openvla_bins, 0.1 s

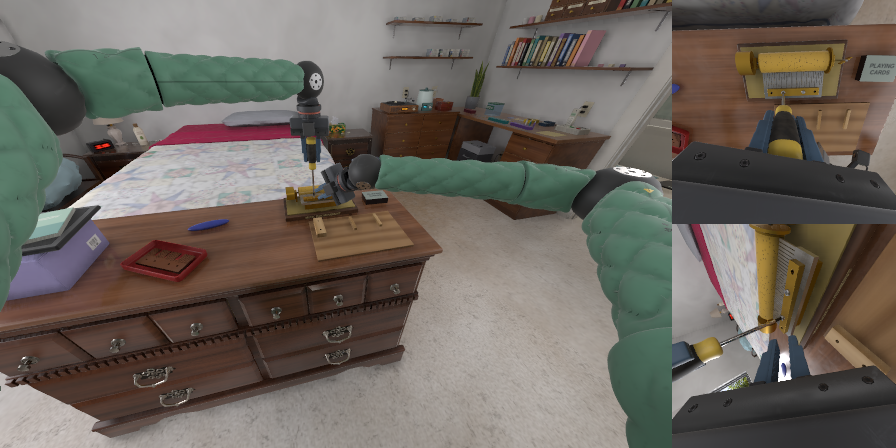R -52 -102 738, -61 15 78, 43 89 17, 14. L -77 -213 719, 0 81 59, 100 2 -2, 29. Base. Head -6 35. Camera 461, 0 -81 -58

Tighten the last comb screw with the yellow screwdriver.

128 128 128 128 128 128 33 127 128 128 128 161 152 0 128 128 128 128 128
